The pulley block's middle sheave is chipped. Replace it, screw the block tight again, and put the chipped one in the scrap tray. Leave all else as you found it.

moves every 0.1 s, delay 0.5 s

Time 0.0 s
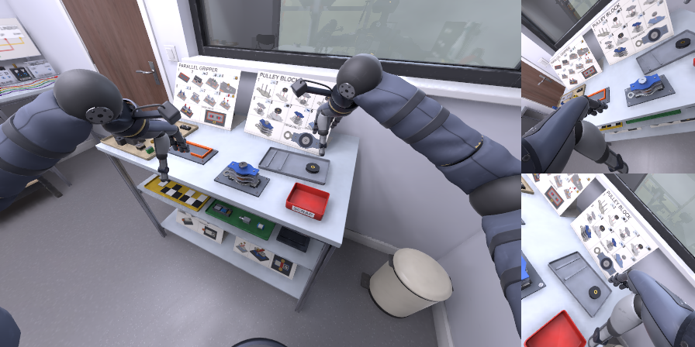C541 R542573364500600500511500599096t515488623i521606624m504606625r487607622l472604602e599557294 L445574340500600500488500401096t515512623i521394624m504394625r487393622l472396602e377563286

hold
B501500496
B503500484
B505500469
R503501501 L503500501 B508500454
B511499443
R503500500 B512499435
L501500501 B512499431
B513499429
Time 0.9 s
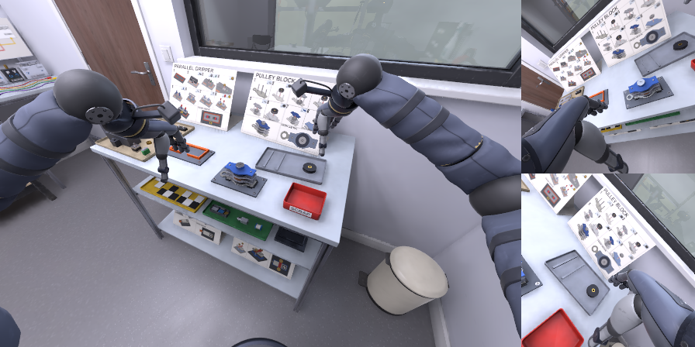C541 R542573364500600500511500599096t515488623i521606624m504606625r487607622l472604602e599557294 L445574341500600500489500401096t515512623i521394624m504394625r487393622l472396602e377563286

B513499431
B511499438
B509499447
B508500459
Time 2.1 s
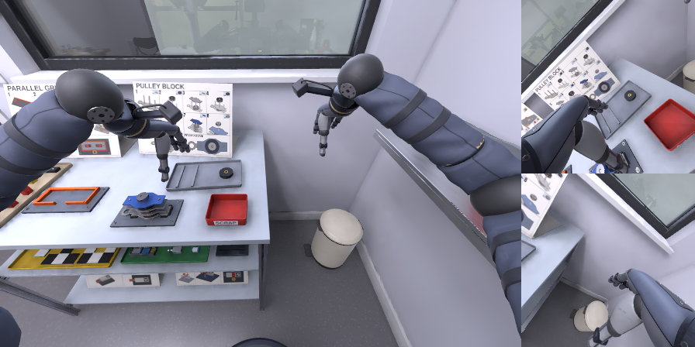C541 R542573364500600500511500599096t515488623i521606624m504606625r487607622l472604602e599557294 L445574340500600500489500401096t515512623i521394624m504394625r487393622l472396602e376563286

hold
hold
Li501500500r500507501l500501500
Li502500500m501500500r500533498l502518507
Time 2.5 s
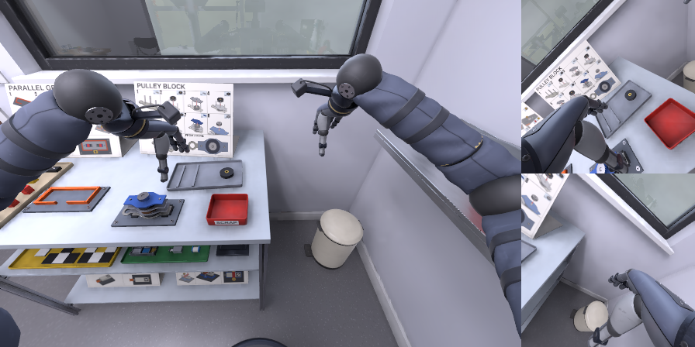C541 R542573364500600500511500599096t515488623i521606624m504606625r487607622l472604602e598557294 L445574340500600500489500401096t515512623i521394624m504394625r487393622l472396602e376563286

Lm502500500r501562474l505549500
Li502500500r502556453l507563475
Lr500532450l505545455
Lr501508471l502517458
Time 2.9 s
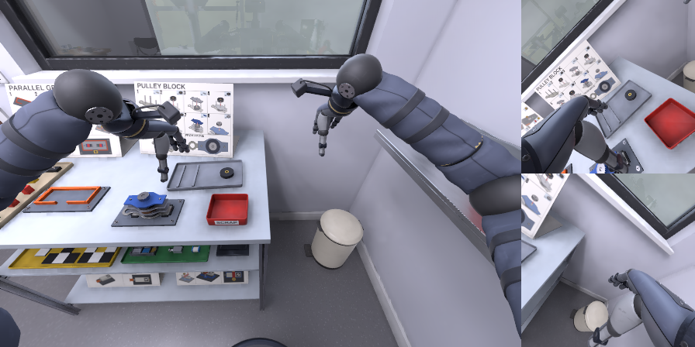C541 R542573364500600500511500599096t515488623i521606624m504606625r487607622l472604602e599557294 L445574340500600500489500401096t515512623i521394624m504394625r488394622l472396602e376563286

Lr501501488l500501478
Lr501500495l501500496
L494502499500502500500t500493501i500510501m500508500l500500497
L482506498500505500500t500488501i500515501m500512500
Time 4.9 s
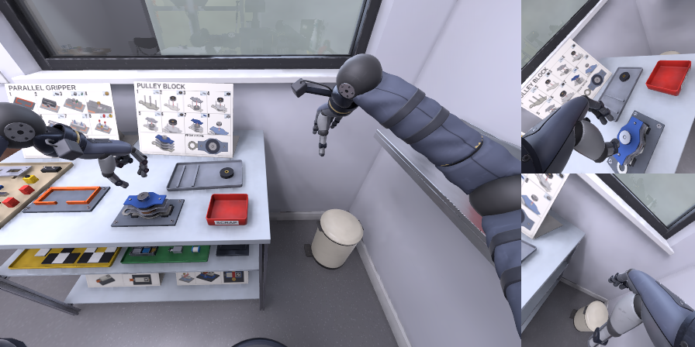C541 R542573364500600500511500599096t515488623i521606624m504606625r487607622l472604602e599557294 L414585338500600500452500412038t515480624i524427625m506426625r490460566l478461559e361554250

L499533499
L499525499
L500515500
L500509500
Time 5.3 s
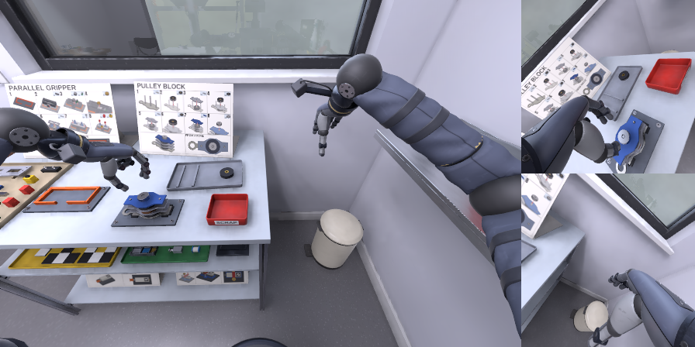C541 R542573364500600500511500599096t515488623i521606624m504606625r487607622l472604602e599557294 L414591338500600500452500412041t515481624i524425625m506426625r490460566l478461559e361554249

L501506500
L500504500
hold
Lm501499500
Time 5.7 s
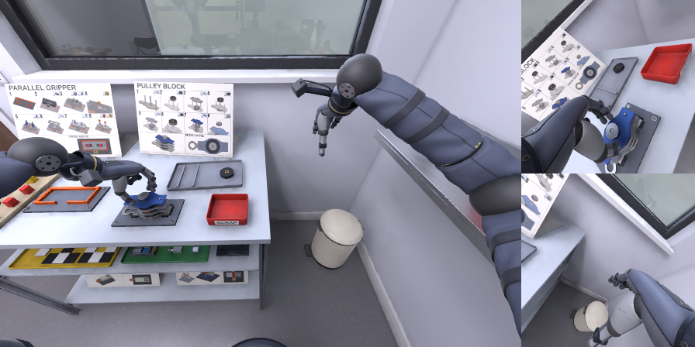C541 R542573364500600500511500599096t515488623i521606624m504606625r487607622l472604602e599557294 L413602338500600500452500412041t515481624i524425625m506426625r490460566l478461559e361553248

hold
Lt501496500i500503500m501503500
L500501500500499500500t500495500i500505500m500505500
L500500500
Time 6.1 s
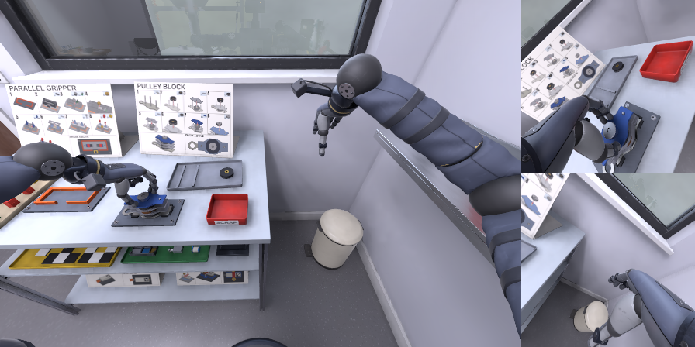C541 R542573364500600500511500599096t515488623i521606624m504606625r487607622l472604602e598557294 L413603338500600500452500412041t515481624i524425625m506425625r490460566l478461559e361553248

L500499500t500495500i500505500m500505500
Lt500495500i500505500m500505500
Lt500495500i500505500m500505500
Lt500495500i500505500m500505500
Lt501500500i500505500m499500500
Lt501494498i500503499m500503499
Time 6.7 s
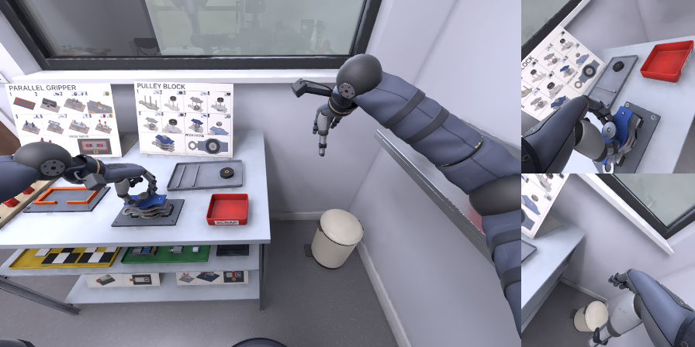C541 R542573364500600500511500599096t515488623i521606624m504606625r487607622l472604602e599557294 L413603338500600500453500412032t515478625i524430625m507431625r490460566l478461559e361553248

Lt502482495i499507498m499508497r500500498l501500498
Lt503470489i498512495m499513494r500500497
Lt503468489i498514495m499514494l501499497
L501500500i498515495m500515494r500500497
Lt502470489r500500497l501500498
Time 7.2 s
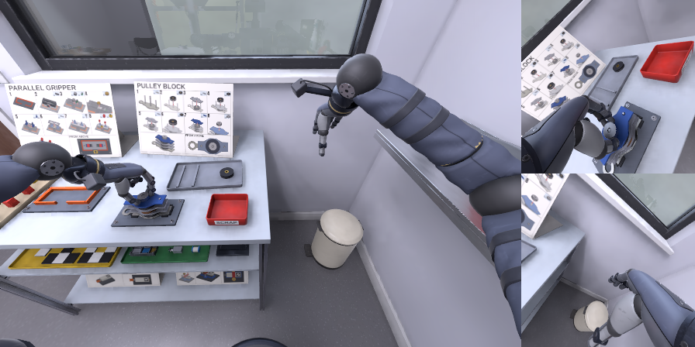C541 R542573364500600500511500599096t515488623i521606624m504606625r487607622l472604602e599557294 L413603338500600500453500412026t515475625i524435626m506434625r490460566l478461559e361553248

L501500500500501500500i497515495l500500498
Lr500500497l500500498
L500500500
L500500500500499500500r499500497l500499498
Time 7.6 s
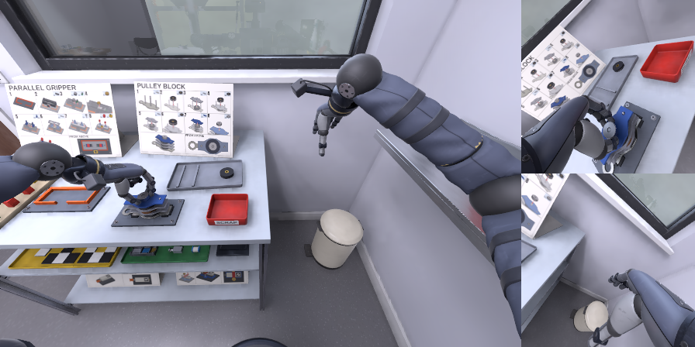C541 R542573364500600500511500599096t515488623i521606624m504606625r487607622l472604602e599557294 L413603338500600500453500412022t516472624i524436625m506435625r491460563l479460556e361553248

L500500500500493500500
L500500500500487500500
L500501500500484500500t501476492i498511497m499512495r500499498l500499498
L500501500500483500500t502478493i499510497m499511495
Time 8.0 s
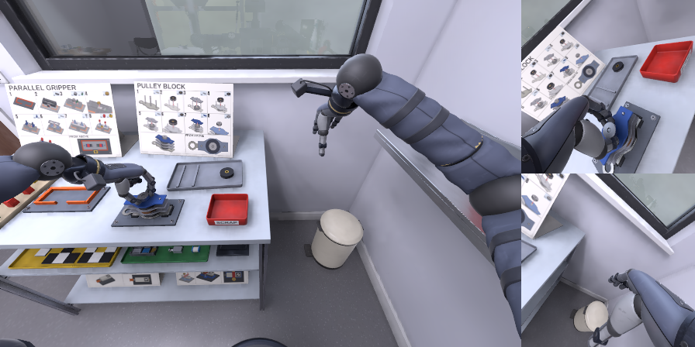C541 R542573364500600500511500599096t515488623i521606624m504606625r487607622l472604602e599557294 L413603338500600500453500412022t516473624i524436625m507435625r491460560l479460554e361553248

L500502500500483501500t504478493
L499501501500483501500t507476492m499513494r500498499
L499501501500483500500t509474491i497511496m499515494
L499501501500482500500t510471489i497513495m499516493
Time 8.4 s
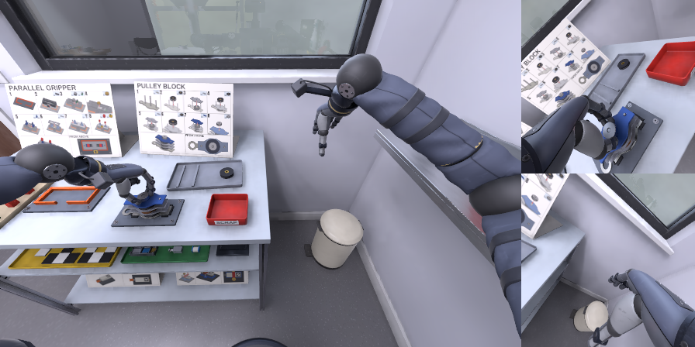C541 R542573364500600500511500599096t515488623i521606624m504606625r487607622l472604602e599557294 L413603338500600500468501405022t513472624i524436625m507435625r490460558l478459552e361553248

L500501500500482500500t511470489
L499501500500482500500t513471489
L499501501499482500500t515471489
L499501500499483500500
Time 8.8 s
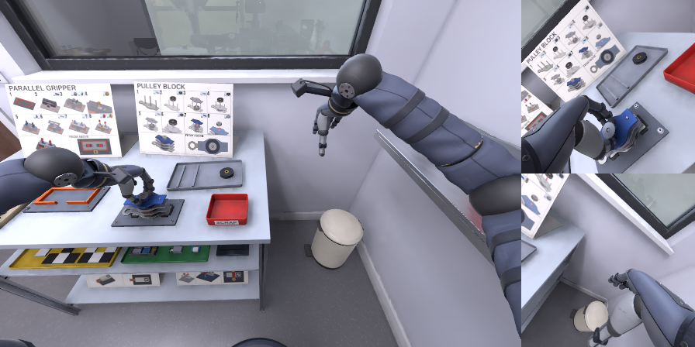C541 R542573364500600500511500599096t515488623i521606624m504606625r487607622l472604602e598557294 L413603338500600501492501400021t509472624i525437625m506435625r490458556l478458551e361554250

L499500500500489500500t517470489i496512496
hold
hold
L500501500
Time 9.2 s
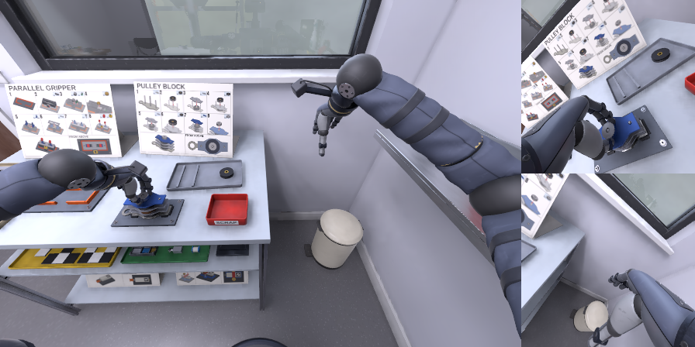C541 R542573364500600500511500599096t515488623i521606624m504606625r487607622l472604602e598557294 L413603338500600500519500402020t507471623i525438624m506435625r490458556l478458551e362558254

L501501500500498500500t507472489m501512495
L502501500500484500500t503476492i498513496m501508497r499499500
L503501501499468500500t501479493i498512496m501507497e511518534
L503501501499460500500t500481494i498511496m500506497
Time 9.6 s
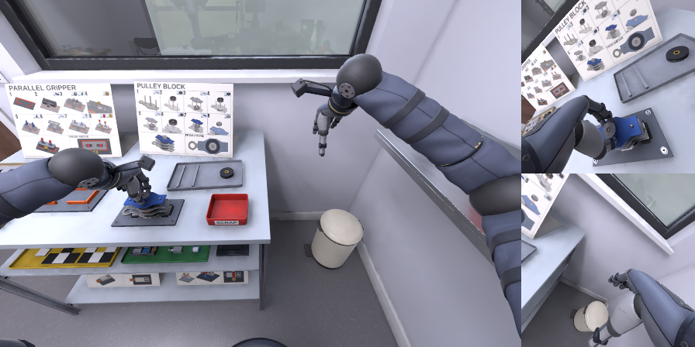C541 R542573364500600500511500599096t515488623i521606624m504606625r487607622l472604602e599557294 L413603338500600500528500404021t516472624i524436625m505437624r490458556l478458551e363560256

L503500501500460500500t500483495i498510497m500506498
L502500501500467500500t501483495m500506498
L502500501499475501500t502484496e513500526
L502500501499480501500t503485496e507477520
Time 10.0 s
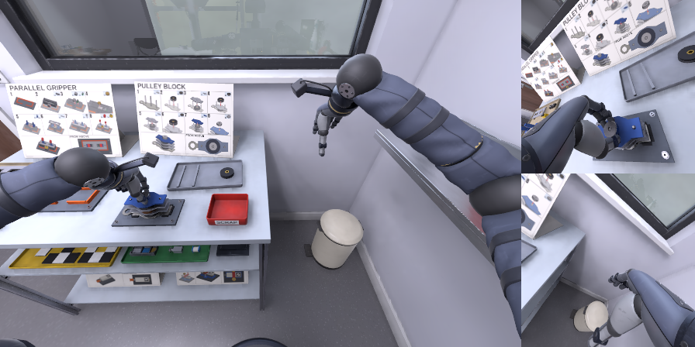C541 R542573364500600500511500599096t515488623i521606624m504606625r487607622l472604602e599557294 L413603338500600500550500414021t519472624i524435625m506437625r490457556l478458551e365563263

L502500501500481500500e505467516
L501500500500485500500i498509498e504474511
hold
Lt502486496m501506497
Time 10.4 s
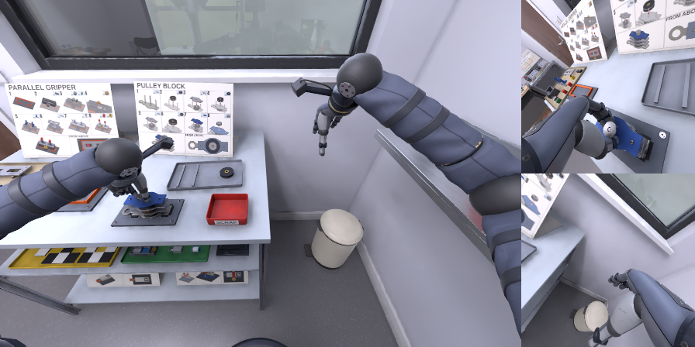C541 R542573364500600500511500599096t515488623i521606624m504606625r487607622l472604602e599557294 L413603337500600500586500448022t516472624i524435625m506436625r489457556l478458551e371568276

hold
hold
L501500501t501493498i499505499m500503499
L501500501500502500500t500499500i500500501m499500500
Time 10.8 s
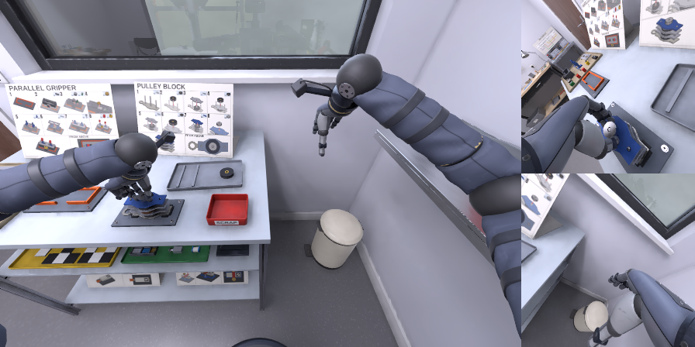C541 R542573364500600500511500599096t515488623i521606624m504606625r487607622l472604602e599557294 L413603337499600500594501467022t516472624i524435626m506436625r489457556l478458551e373558281

L501500501500507500500t500501500i500498500m499499500
L501500500500514500500t500503500i500497500m500497500
L500500500500530499500t500504500i500496499m500496500
L500500500500545499500
L500500499500551500500
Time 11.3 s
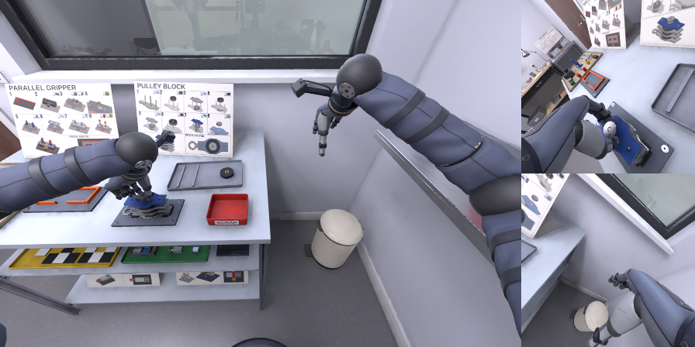C541 R542573364500600500511500599096t515488623i521606624m504606625r487607622l472604602e599557294 L413603338500600500594500466023t516473624i524434626m506436625r489457556l478458551e373558281

L500499498500552500500m500499500r500502502l500501502
L500499499500551500500
L500499500501550499500t500499500m501499500r500502503l501502503
L499499500501547499500r501502503l501502503
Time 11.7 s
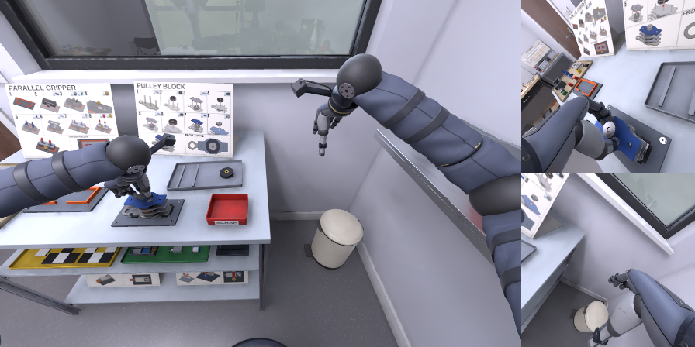C541 R542573364500600500511500599096t515488623i521606624m504606625r487607622l472604602e598557294 L413603338500600500578500437030t516476624i524431626m505432625r489457556l478458551e367558270

L499499500501544499500t499499500r500501506l501501505
L499499500500542499500
L499499501500542499500l500500503
L500499501500542499500r500500502l500500502
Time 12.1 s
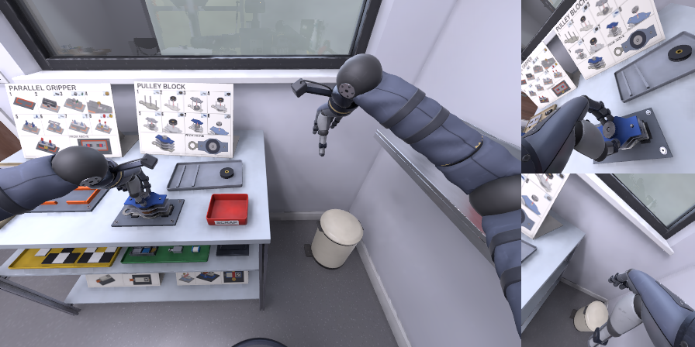C541 R542573364500600500511500599096t515488623i521606624m504606625r487607622l472604602e599557294 L414603337499600499512499401033t516478624i524429625m505430625r490459558l478459553e362556252

L500500500500545499500r500500502
L500500500500548500500
Re500500501 L500500500501550500500e509502537
L501500500500552500500
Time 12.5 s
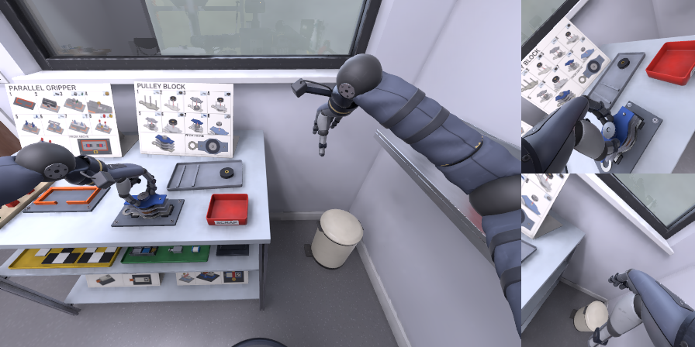C541 R542573364500600500511500599096t515488623i521606624m504606625r487607622l472604602e599557294 L413603337499600499449499414032t515477624i524429625m506430625r490460564l479461558e361555249

L501499500500553500500
L501500500500553500500e519502545
L500500500500552501500
L500499500500551501500
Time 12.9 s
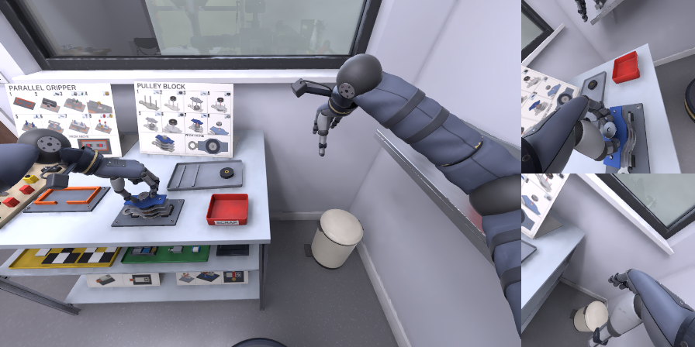C541 R542573364500600500511500599096t515488623i521606624m504606625r487607622l472604602e599557294 L413603338500600500406500467032t515477624i524429625m506430625r490460566l478461559e364557261

L500499500499535501500
L500499500499514502500
hold
L499500499
